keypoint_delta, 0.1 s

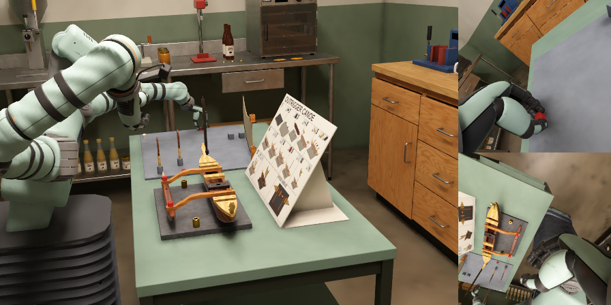R -186 244 1026, 16 15 98, -27 96 -10, 20, tips 13 23 105, 20 56 106, 5 56 105. L -152 606 2140, 1 100 -1, -75 0 -66, 8, tips 13 -28 104, 20 -48 105, 5 -49 105. Base. Camera 626, -1 32 95, 100 5 0

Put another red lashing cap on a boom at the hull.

R500500500499504499501496500t500501500i500500500m500500501 L499494499507500506495500495t501494498i499503499m500503499 B500500500
